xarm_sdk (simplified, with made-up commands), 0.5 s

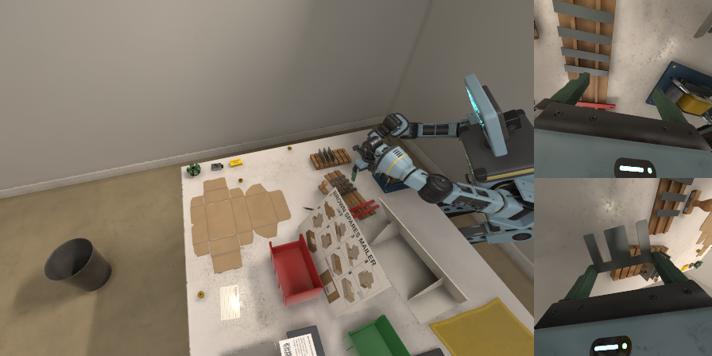R 659 -90 104, 50 21 -84, 46 76 46, 95. L 656 100 98, -5 -1 -100, -82 -58 5, 110. Base. Camera 897 1072 1107, 18 -63 -75, -97 -24 -3
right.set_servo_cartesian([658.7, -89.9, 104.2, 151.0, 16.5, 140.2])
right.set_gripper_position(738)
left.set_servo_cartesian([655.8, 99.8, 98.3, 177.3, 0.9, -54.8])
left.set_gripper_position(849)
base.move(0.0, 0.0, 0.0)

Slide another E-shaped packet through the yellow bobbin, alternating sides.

right.set_servo_cartesian([545.4, -82.1, 90.2, 174.9, -9.6, 122.0])
right.set_gripper_position(630)
left.set_servo_cartesian([707.9, 157.5, 57.2, 180.0, -0.2, -52.6])
left.set_gripper_position(850)
